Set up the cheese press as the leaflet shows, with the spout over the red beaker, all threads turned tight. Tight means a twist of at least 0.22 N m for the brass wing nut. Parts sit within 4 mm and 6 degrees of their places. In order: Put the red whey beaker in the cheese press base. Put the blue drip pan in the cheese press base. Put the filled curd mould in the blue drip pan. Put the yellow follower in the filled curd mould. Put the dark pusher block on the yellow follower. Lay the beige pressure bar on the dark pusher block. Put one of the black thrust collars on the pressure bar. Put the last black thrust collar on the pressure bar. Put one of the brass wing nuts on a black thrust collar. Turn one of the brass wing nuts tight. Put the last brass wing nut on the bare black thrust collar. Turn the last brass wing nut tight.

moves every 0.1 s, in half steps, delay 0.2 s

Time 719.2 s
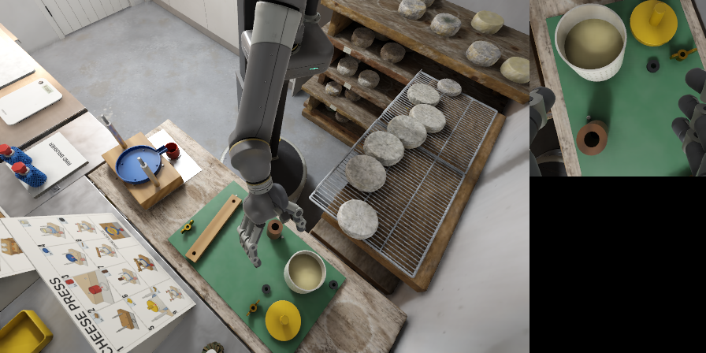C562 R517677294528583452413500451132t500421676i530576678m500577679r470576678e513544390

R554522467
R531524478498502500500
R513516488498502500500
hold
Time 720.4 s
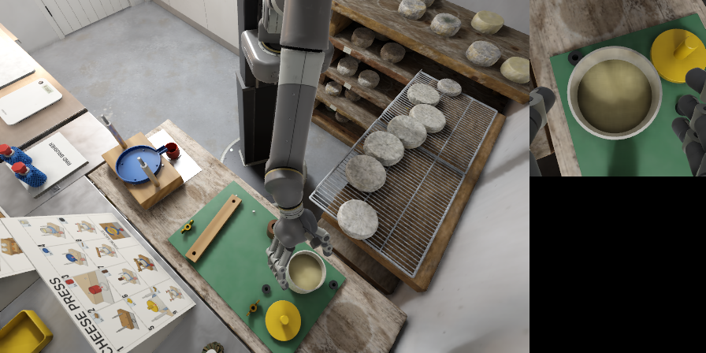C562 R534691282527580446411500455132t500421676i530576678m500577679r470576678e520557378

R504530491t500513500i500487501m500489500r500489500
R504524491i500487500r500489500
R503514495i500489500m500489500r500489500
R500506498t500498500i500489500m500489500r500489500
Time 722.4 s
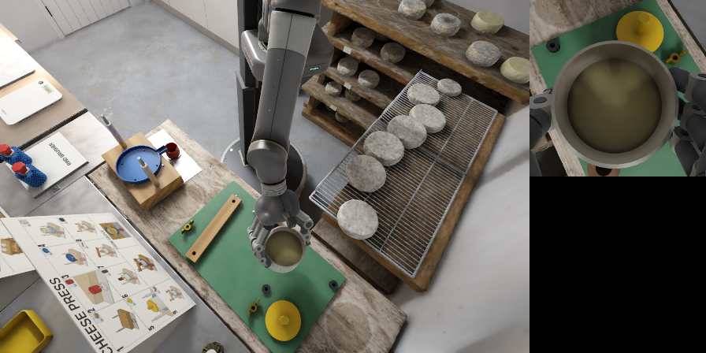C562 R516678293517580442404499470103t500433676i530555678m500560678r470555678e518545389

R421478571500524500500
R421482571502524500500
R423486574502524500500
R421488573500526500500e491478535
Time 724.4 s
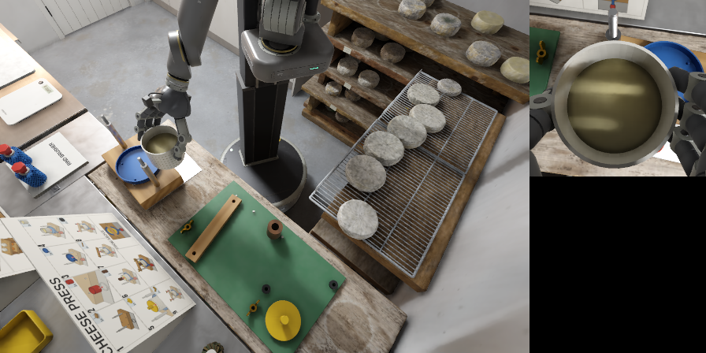C562 R422667367464580452421501562103t500433676i530555678m500560678r470555678e498528416

R407504495502516500500
R427508489500512500500
R453518490500508502500
R479530493
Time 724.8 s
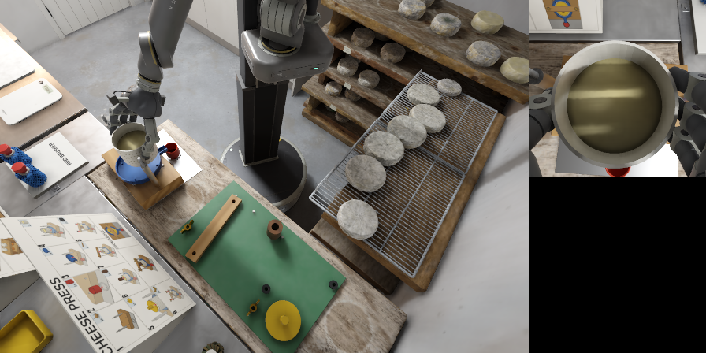C562 R403668368458580457429501570103t500433676i530555678m500560678r470555678e490533412

R495536495
R500538498
R502530500
hold
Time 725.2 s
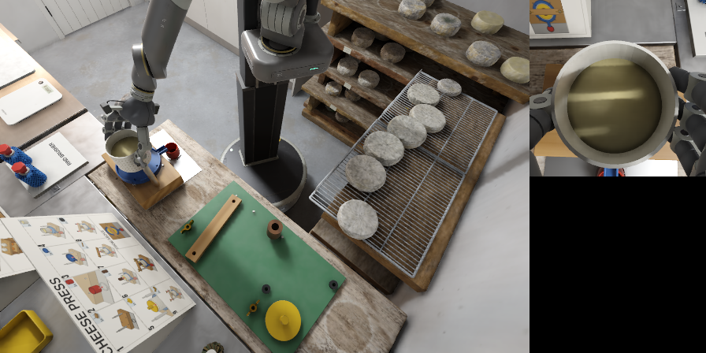C562 R398676366457580458430500572103t500433676i530555678m500560678r470555678e485539404

hold
R503496503
hold
R502504500
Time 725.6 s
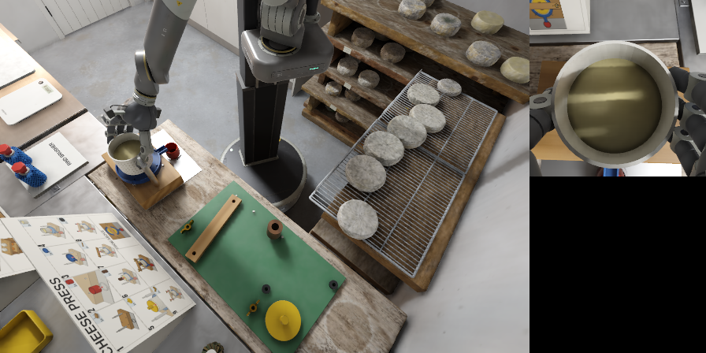C562 R398679366457580458430500572103t500433676i530555678m500560678r470555678e485543400

R503512503
R503518505
R502520502
R500518500
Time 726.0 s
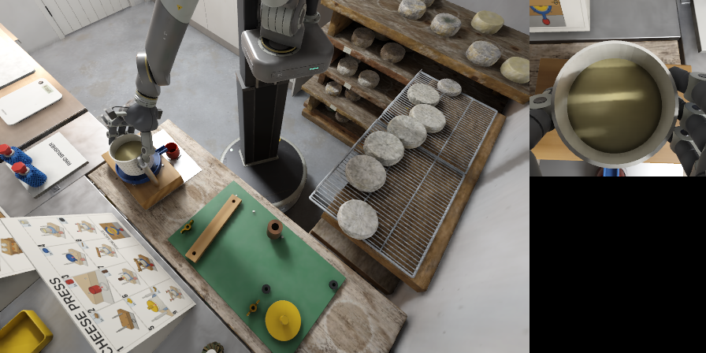C562 R399682367457580458430500572103t500433676i530555678m500560678r470555678e484545397

R502514500
R502510500t500513501i500493500m500492500r500493500
R502506502t500499500i500499500m500499500r500499500
Rt500499500i500502500m500502500r500502500
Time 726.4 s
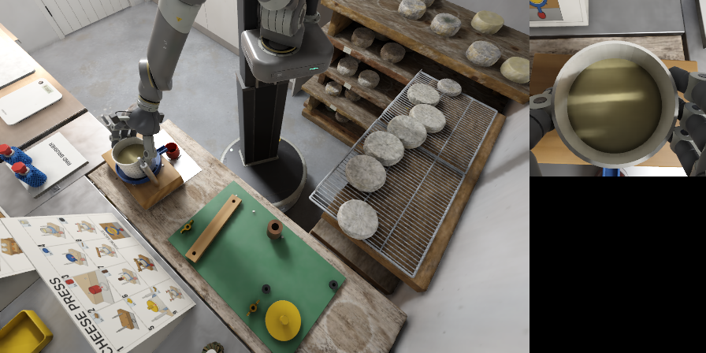C562 R399686367457580458430500572103t500433676i530555678m500560678r470555678e483548394

Rt500498500i500503500m500503500r500503500
Rt500498500i500504500m500504500r500504500
Rt500494500i500511500m500507500r500510500
Rt500492500i500515500m500511500r500514500
R500500500t500495500m500508500
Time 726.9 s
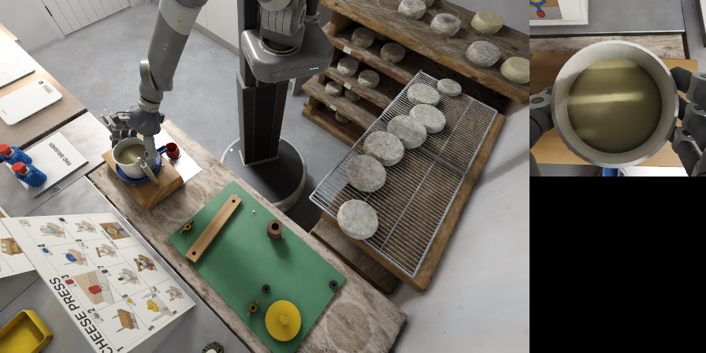C562 R399686367457580458430500572109t500430676i530558678m500563678r470558678e483548394

Rt500498500i500506500m500504500e494498507
hold
Rt500501500
R500488500
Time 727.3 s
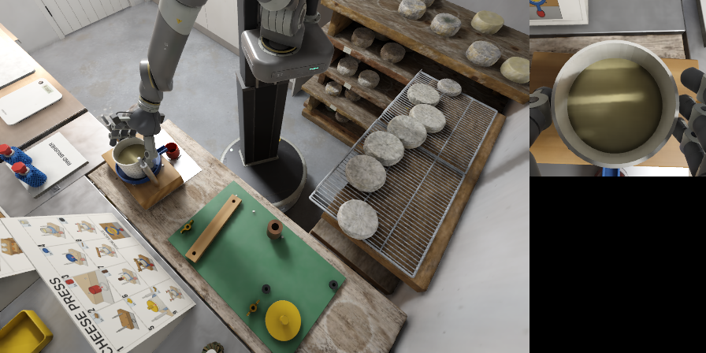C562 R399686367457580458430500572124t500425676i530572678m500572678r470572678e483548395

R500468500
R500448500
R502436500
R502426500
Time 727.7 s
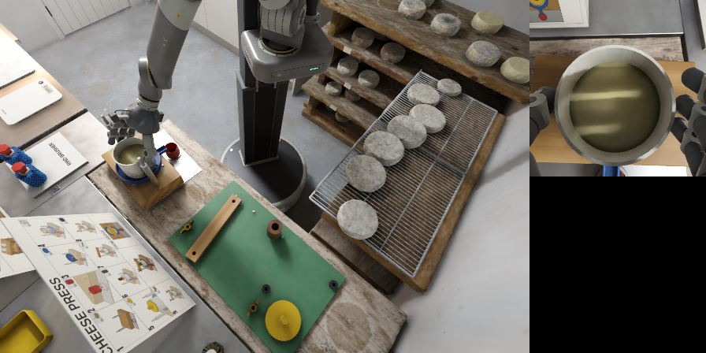C562 R398681367457580458430500572124t500425676i530573678m500572678r470572678e485543400

R500414500
R500410500
R500418502
R498428500
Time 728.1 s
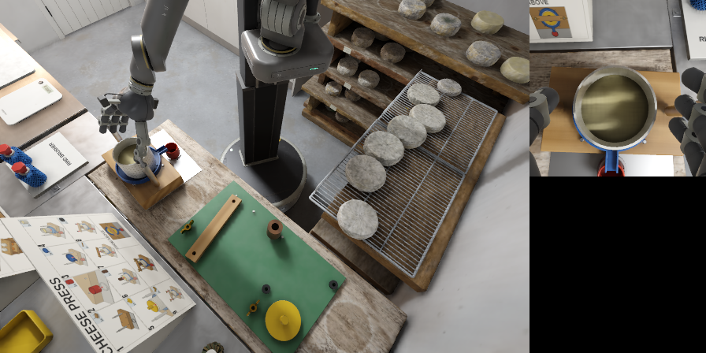C562 R399666367456580458430500572124t500425676i530573678m500572678r470572678e489534411

R498442500
R500456500
R502476500
hold
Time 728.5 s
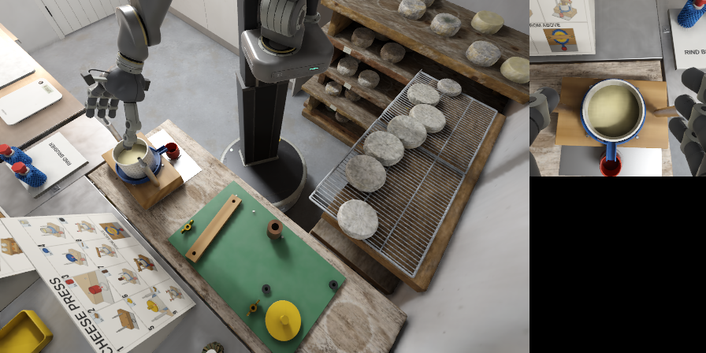C562 R398650367456580458430500572124t500425676i530573678m500572678r470572678e494526424

hold
hold
hold
Rt500499500i500501500m500501500r500503500
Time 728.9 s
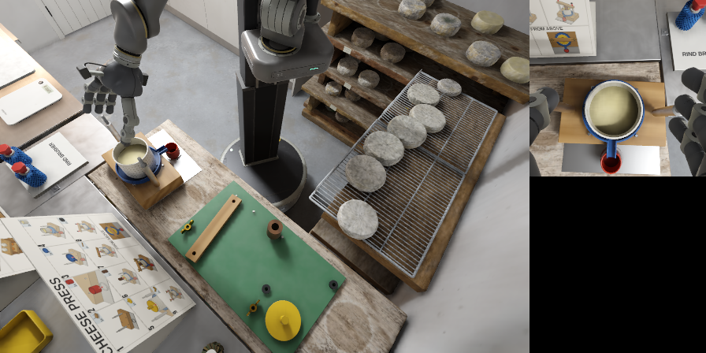C562 R399647367457580458430500572124t500425676i530573678m500572678r470572678e496525425

Rt500495501i500505501m500505501r500511498
Rt500490502i500510501m500510501r500530492
Rt500486500i500513500m500510501r500542484
Rt500491501m500512499r500534484
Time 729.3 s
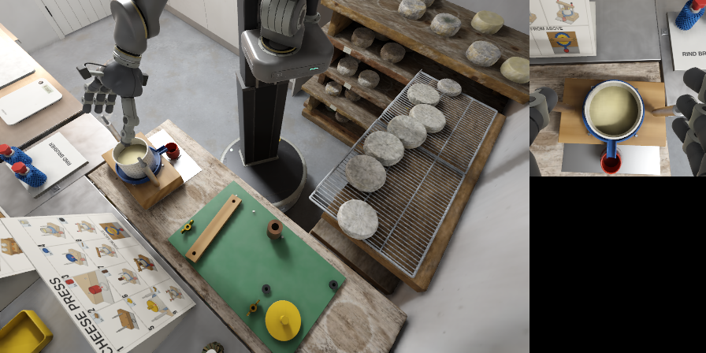C562 R399647367457580458430500572135t500420677i530579679m500578679r470585676e496526425

Rt500496500i500507499r500519489
Rt500495499
Rr500505497
Rr500505496
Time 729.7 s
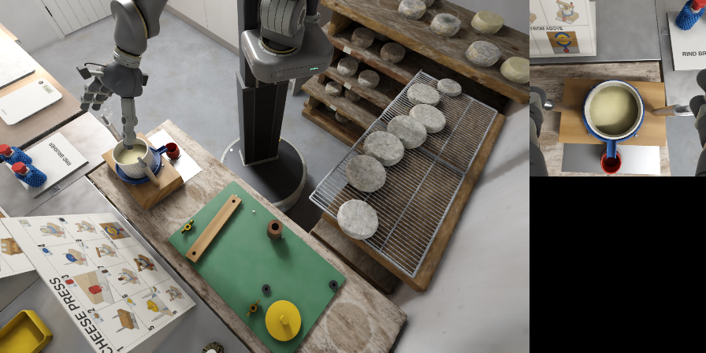C562 R399647367457580458430500572152t500411677i530589678m500590678r470619661e496526425

R508494493t500507499i500491500m500492500
R520488482502500498500t500512500i500487500m500488500
R540488466503500497500t500511500i500488500m500489500
R563496446505500495500t500509500i500489500m500489500e535496489
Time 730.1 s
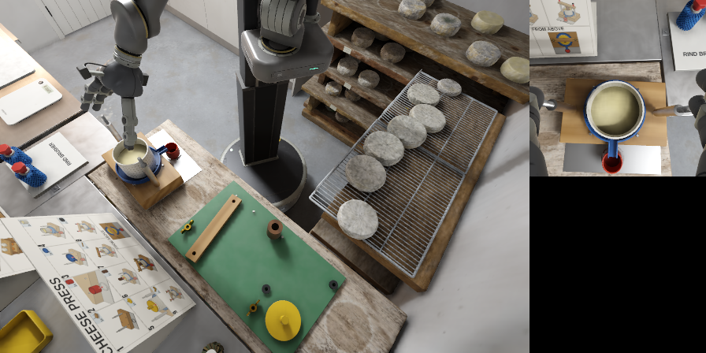C562 R400646365457580459430500572144t500415676i530581678m500582678r470624657e498525425

R577506435505498495500t500508500i500488500m500489500e534498485
R580514429505498495500t500507499i500488500m500489500e533502478
R582518432505500495500t500506499i500488500m500489500e535508471
R582520430503498497500t500507499i500488500m500489500
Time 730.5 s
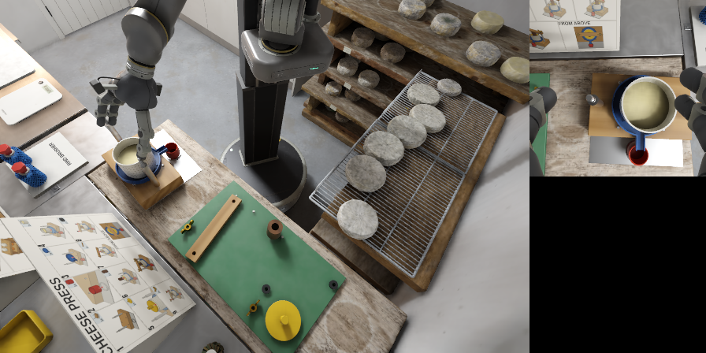C562 R416647352460583461430500571120t500425677i530567678m500569678r470625657e505525422

R583520428503498497500t500508500i500488500m500489500
R580522429502498498500t500509500i500488500m500489500
R582522430500496498500t500510500i500488500m500488500
R582524432t500510500i500488500m500488500
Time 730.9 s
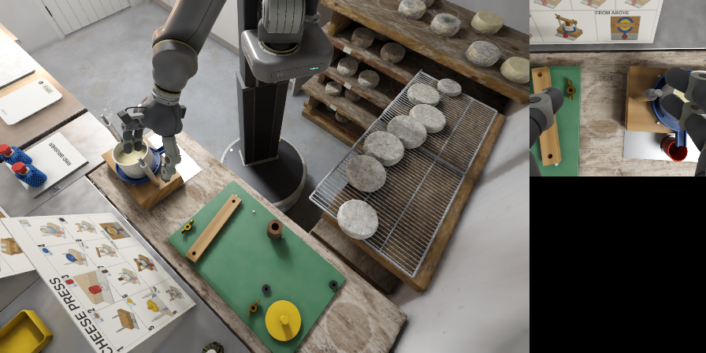C562 R434651336463585463429500570099t500433676i530552678m500555678r470625657e516528413

R580524431500496500500t500510500i500488500m500488500
R580526429500496502500t500510500i500488500m500488500
R580526429498496502500t500510500i500495500m500488500
R580528431498496502500t500511500i500495500m500495500
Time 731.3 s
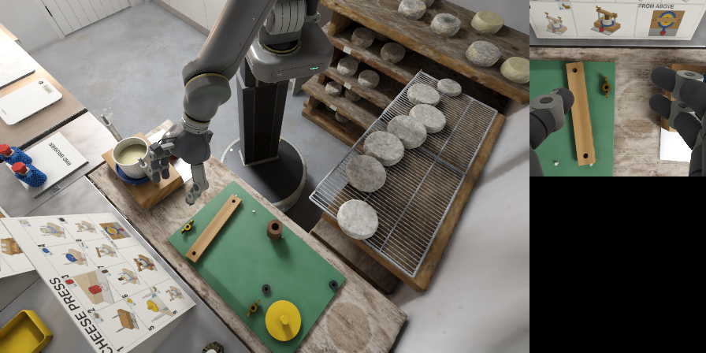C562 R452657321464585462427499568073t500444676i530538678m500541678r470625657e529534403

R578528431498496502500t500512500i500496500m500494500
R580528429496496501500t500512500
R580528429495496503500t500512500m500497500
R578530431t500502499i500497499m500497499r500499501
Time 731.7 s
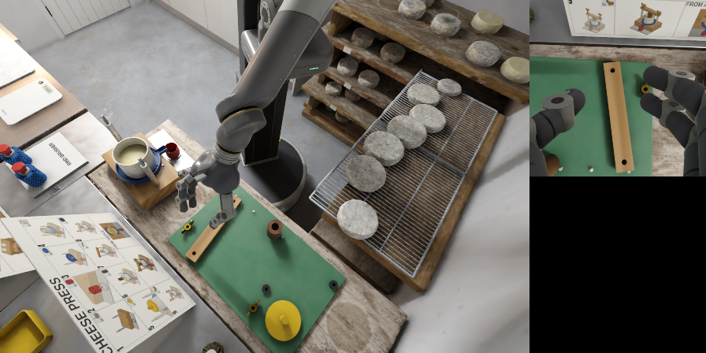C562 R468662307464584460425500567055t500455676i530533678m500533678r470625657e539541397

R580530431495496503500t500507498i500493498m500493498r500495504
R580530431495496503500t500502500i500499500m500499500r500500501
R578530431495496503500t500508498i500496499m500496499r500497502
R578532431493494505500t500501501i500504501m500504501r500503498
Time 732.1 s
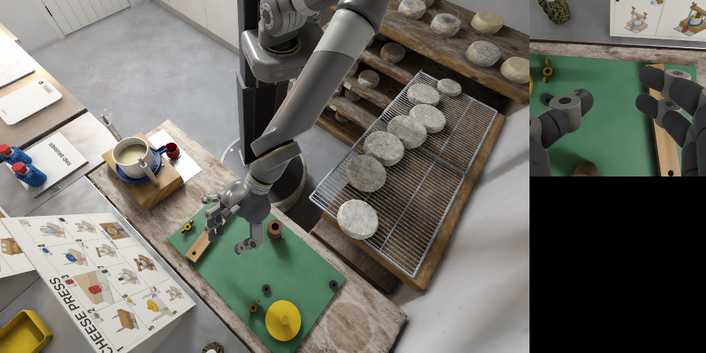C562 R487670290463582456424500565040t500464675i530528677m500528677r470622659e557557389

R579532429493494505500t500501501i500503501
R576532430493494505500
R576532430492492507500
R576534430491492506500
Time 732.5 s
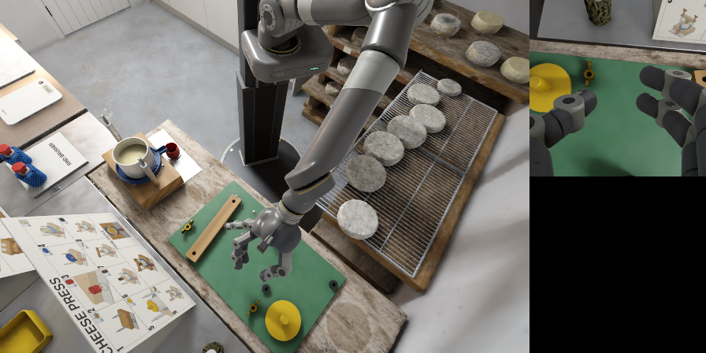C562 R503676276462579452422500562041t500466676i530531678m500531678r470625656e567569386

R574536432491492506500
R567540434491490504500
R551542443491492504500
R525538460493496503500
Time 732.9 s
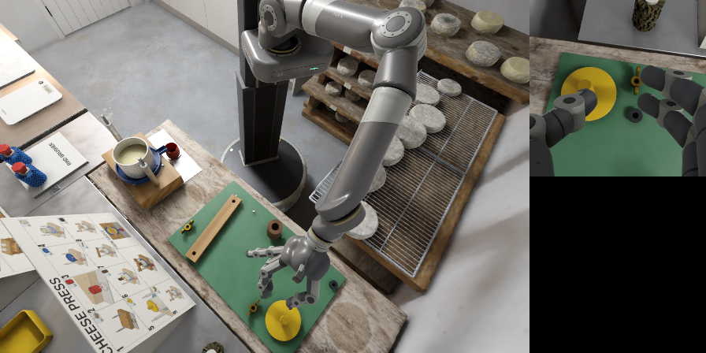C562 R521685259461574445418499557042t500466676i530531678m500531678r470625657e577593382

R509528477
R500512490498498500500
hold
hold
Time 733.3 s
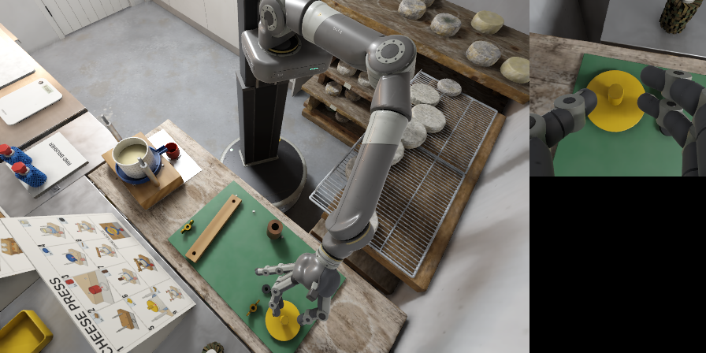C562 R525691253461572443417500556042t500466676i530531678m500531678r470625657e577602380

hold
hold
R495514495
R492528488
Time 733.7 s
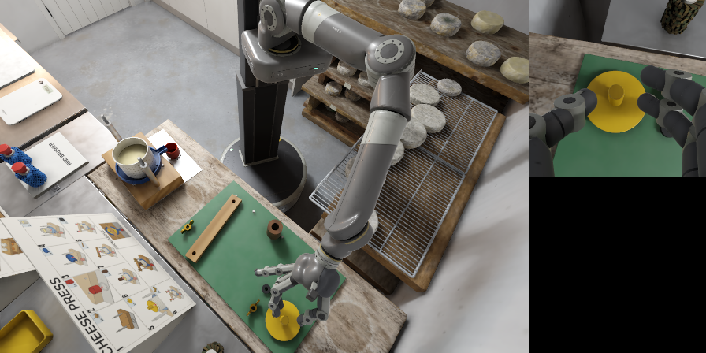C562 R525691253462572442416500555042t500466676i530531678m500531678r470625657e576602380

R491536486
R489536485t500505500i500496500m500496500
R492530488t500512500i500488500m500488500
R493524492t500512500i500488500m500488500
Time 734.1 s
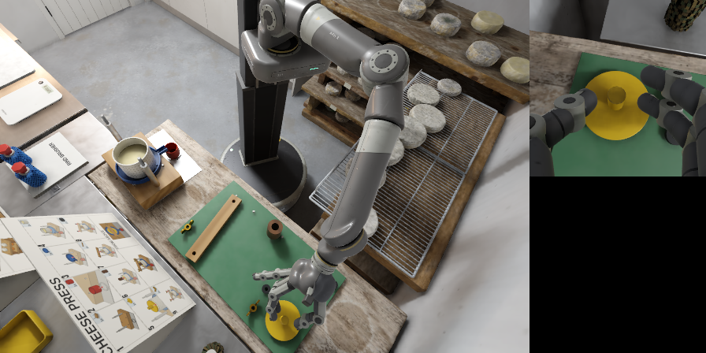C562 R523698250462572442417500555040t500467676i530530678m500531678r470625657e574608377

R495514495t500512500i500488500m500488500
R498506498t500503499i500498499m500498499r500499500
Rt500505497i500497498m500497498r500497503
Rt500510495i500495497m500492496r500494505
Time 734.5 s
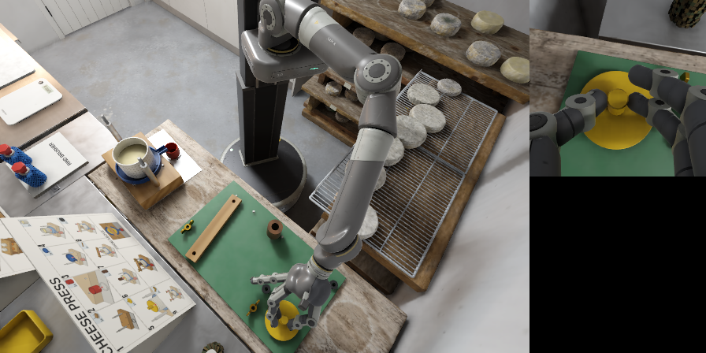C562 R522701249462572442416500555019t500478676i530517678m500520679r470624658e572611376

Rt500512495i500492497m500490496r500493506
Rt500512496i500493498m500489496r500492506
Rt500510497m500488497r500492506
Rt500510497m500487496r500492505
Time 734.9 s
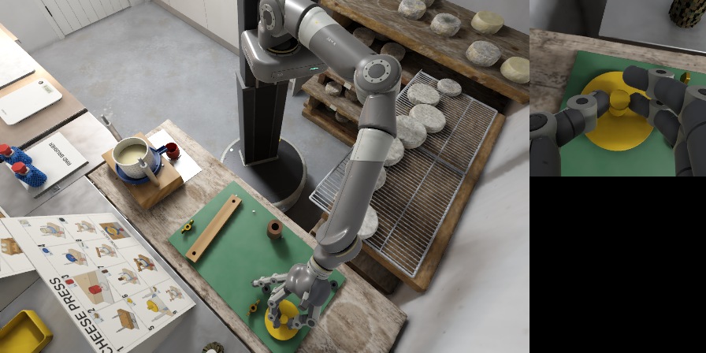C562 R522702249462572442416500555017t500480674i530512675m500520677r470617664e572611376

R498490502i500498500m500486496r500492505
R495472503r500493504
R486454516t500510497m500484495r500493504
R468444536500502500500i500499500r500494503
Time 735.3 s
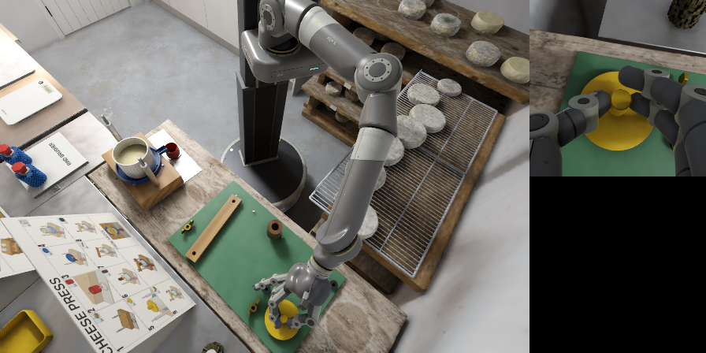C562 R522699249462572442416500555016t500482675i530508675m500521678r470606671e572609376

R450440553500506500500t500510496m500483494r500494503
R442444563500508500500
R436448568500508500500t500511496i500499500r500495502
R434450572502508500500
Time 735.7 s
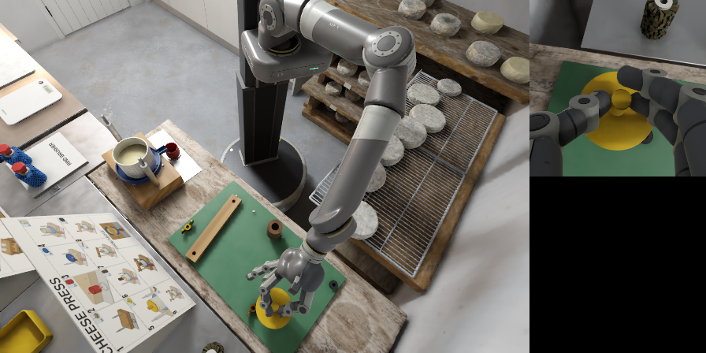C562 R514688258460572443418500557016t500482675i530508674m500521679r470599674e573596379

R432452571502508500500
R432454571502508500500
R430456571502508500500
R429458573500510500500
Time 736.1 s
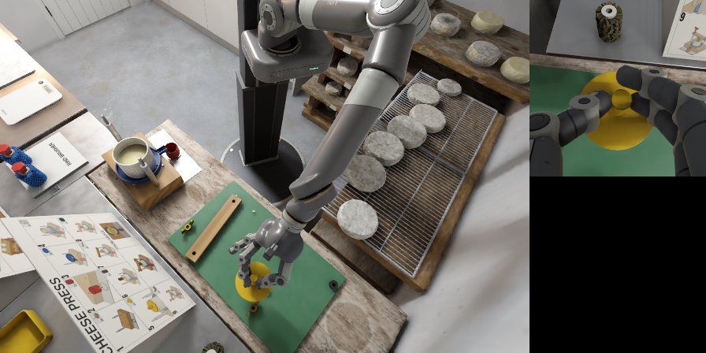C562 R497676275457572445421500562016t500482675i530507674m500521679r470595676e568572385

R429460573500510500500
R431460573502510500500
R431460573502510500500
R429460573500510500500
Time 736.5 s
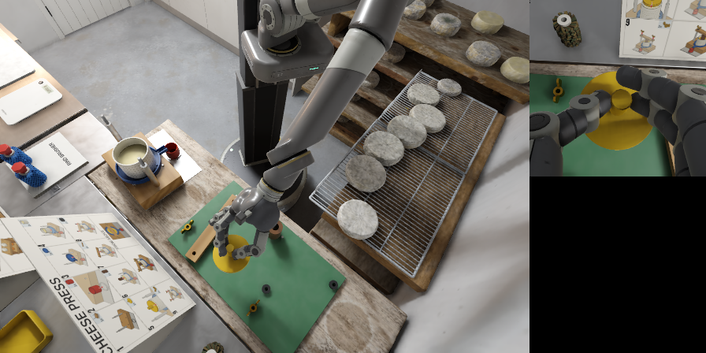C562 R482667291454572448426500567016t500482675i530507674m500521679r470595676e559556391

R429462573500510500500
R429462573502510500500
R429462573502510500500
R429464573500510500500
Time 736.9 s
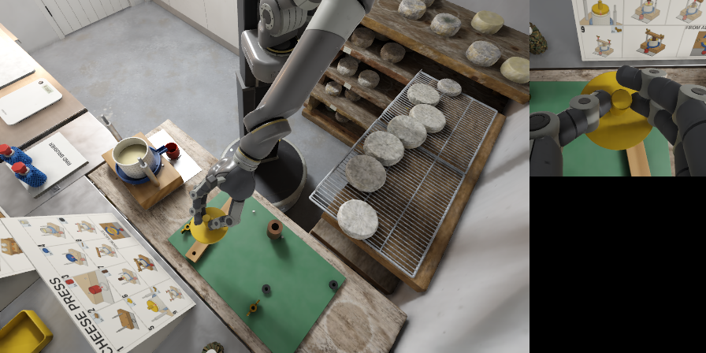C562 R469660306451572451430500571016t500482675i530507674m500521679r470595676e551547396

R427464574500510500500t500510497m500482494r500499500
R427466574500510500500
R431468573500508500500
R429468573502508500500t500511496i500499500m500481493
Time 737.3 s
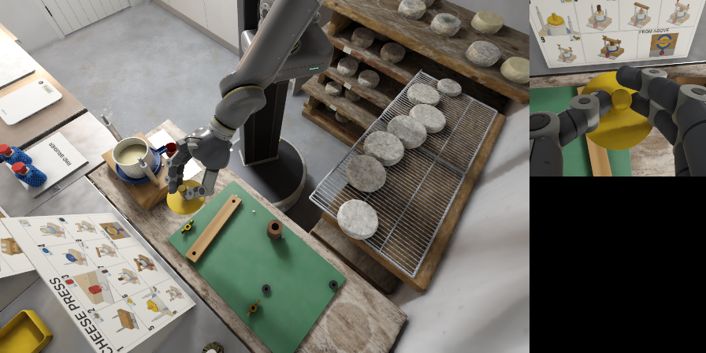C562 R453651322448572455435500576016t500482675i530507674m500521679r470594676e541536405

R427468574502510500500
R427472574500510500500
R427476574500510500500
R423482576500510500500
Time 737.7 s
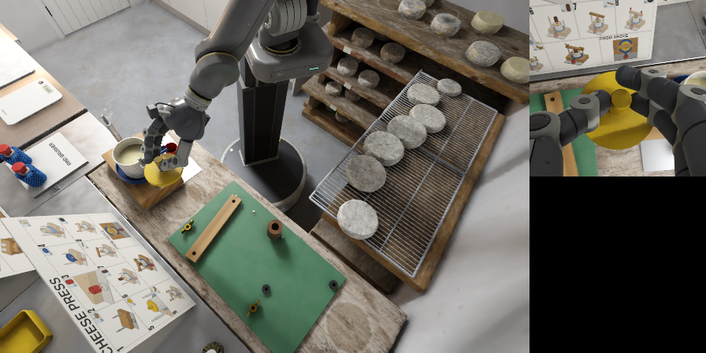C562 R435644341445572459440500580016t500482675i530506674m500521679r470594676e528527417

R430492569500508500500
R439502555502506502500e453492519
R446506544502506502500e460498508
R453514537e459500501
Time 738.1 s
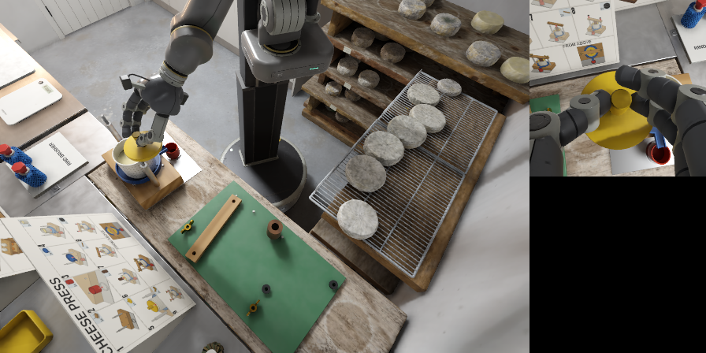C562 R421642354442572461445501583016t500482675i530506674m500521679r470594676e519524423

R459522528500504500500e458504493
R465530521e460508485
R468530518500504500500e463512482
R468534518500504500500e464514478
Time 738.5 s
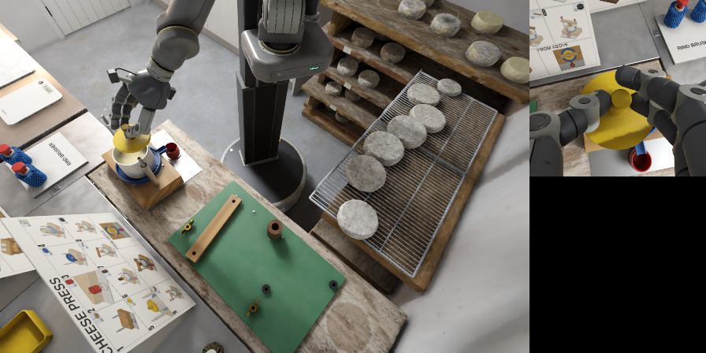C562 R410646362441572464448500585016t500482675i530506674m500521679r470594676e508524423

R462552516500504500500e453524461
R460570514500504500500e441534449
R470566508
R485546503500502500500
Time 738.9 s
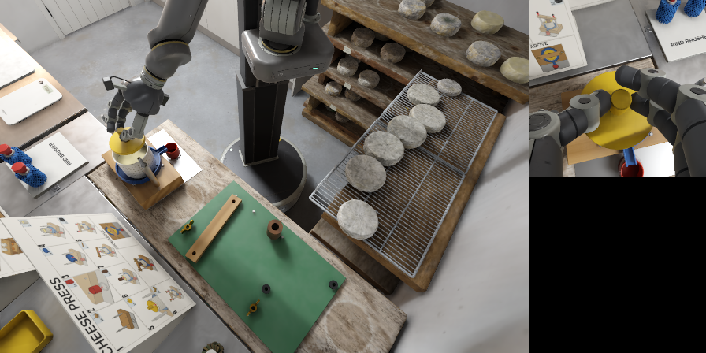C562 R402658366440572466451500587016t500482675i530506674m500521679r470594676e497529415

R497522503
hold
hold
hold
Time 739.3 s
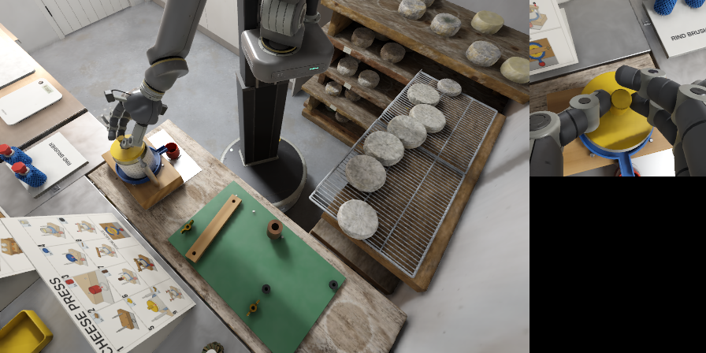C562 R400665366439572466451500587016t500482675i530506674m500521679r470594676e493533411

R500500500
R500504500
R500506500
R500508500t500510496m500480492
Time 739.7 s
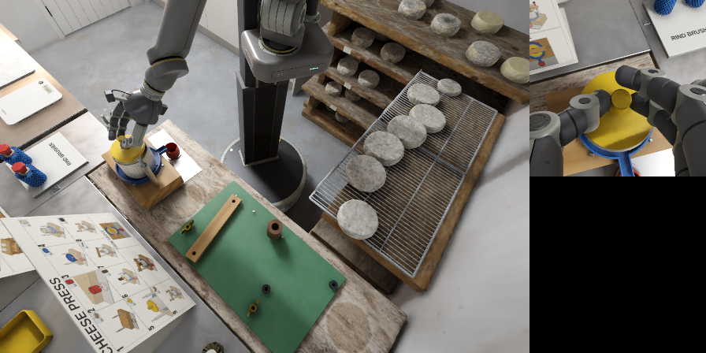C562 R400665366439572467451500587016t500482675i530506674m500521679r470594676e492533410

R502510500
R502510500
R500510500
R500512500
